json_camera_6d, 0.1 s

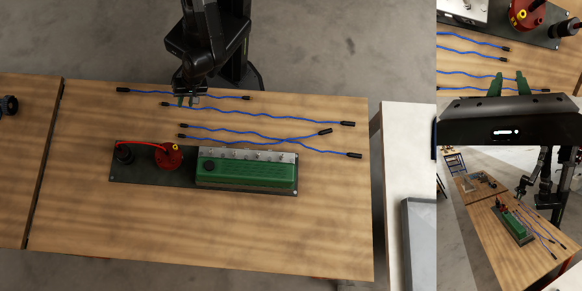R -116 -149 1373, -23 47 85, -95 8 -30, 28. Base. Camera 1434, -4 -32 -95
{"arm": {"position": [-0.116, -0.149, 1.373], "rotation": [0.210, 0.880, -0.427, -0.950, 0.082, -0.300], "gripper": 0.028}, "base": [0.000, 0.000, 0.000]}

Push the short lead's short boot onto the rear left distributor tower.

{"arm": {"position": [-0.117, -0.135, 1.384], "rotation": [0.449, 0.860, -0.240, -0.832, 0.306, -0.462], "gripper": 0.028}, "base": [0.000, 0.000, 0.000]}
